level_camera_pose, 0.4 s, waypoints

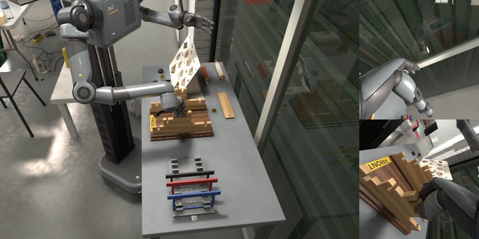R 10 937 999, 42 90 8, -12 -3 99, 10, tips 14 34 123, 25 60 124, 6 60 124, -14 42 57. L 101 563 1237, 10 -16 -98, -97 -22 -6, 96, tips 17 13 122, 29 -106 123, 6 -107 125, -18 -107 121. Base. Camera 1105, 0 70 71, 100 0 0
R502734500542590508488497599010t500500500i500500500m500500500r500500500 L525641559510484402403478494096t500500500i500500500m500500500r500500500 B500500500

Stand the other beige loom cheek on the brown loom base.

R502733500541591508487497599015t500497499i500503500m500503500r500499500 L526641559510484402403478494096
